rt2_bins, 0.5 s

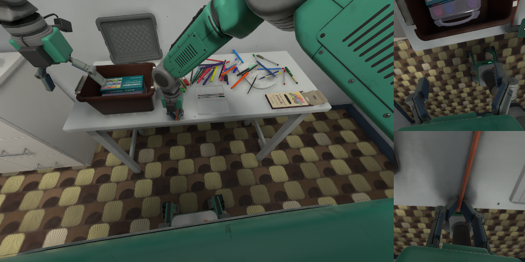R 509 30 10, 0 0 -100, -19 -98 0, 7. L 470 273 234, 0 0 -100, 0 -100 0, 116. Base. Camera 112 -7 506, 53 -7 -84, -13 -99 0

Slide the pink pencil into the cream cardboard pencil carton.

0 129 121 166 128 128 128 244 128 128 128 128 128 128 0 128 128 128
